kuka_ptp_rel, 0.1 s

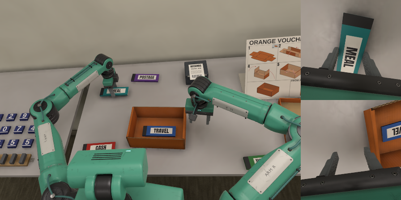R joints 116 42 -103 110 -71 87 -114, 525 -171 124, 0 0 -100, 0 100 0, 60. L joints 96 37 -96 66 95 -89 -53, 740 318 29, 0 0 -100, 99 15 0, 55. Torso joints 452. Base. Camera -134 -228 1070, 60 24 -76, 21 -97 -14

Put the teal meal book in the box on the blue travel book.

L: PTP_REL {A1 1.22, A2 -0.06, A3 0.75, A4 -0.02, A5 0.27, A6 -1.75, A7 0.14}
L: GRIP(49.2)
